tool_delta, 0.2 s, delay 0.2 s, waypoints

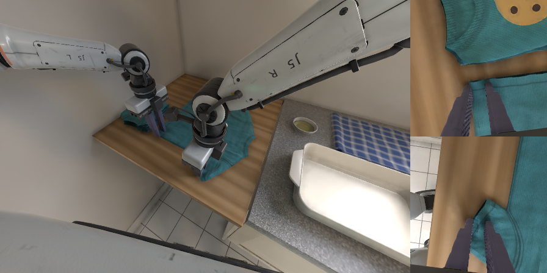R -15 387 207, -12 99 6, 49 0 87, 19. L -179 389 371, 0 100 0, 50 0 87, 21. Base. Head 12 49. Camera 403, 0 75 66, 100 0 0

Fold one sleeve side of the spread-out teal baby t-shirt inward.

R499500502499500499494 L500499501500500500494 B500500500 E501499
